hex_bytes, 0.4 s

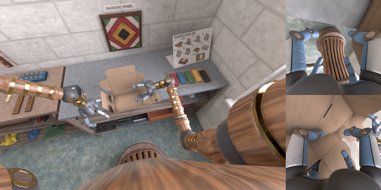R -56 807 496, -90 44 -7, -44 -90 -2, 91, tips 0 -52 179, 57 0 179, 0 58 179, -69 0 179. L -320 808 302, 27 96 -4, 32 -6 94, 127, tips 0 74 179, 74 0 179, 0 -73 179, -73 0 179. Base. Camera 1693, 0 86 51, 100 0 0

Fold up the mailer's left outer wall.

81D8108017E67C577A6A08007818018428008008008398008168058028008008008008008005878007FE7F3800800800800800800800800800800800800
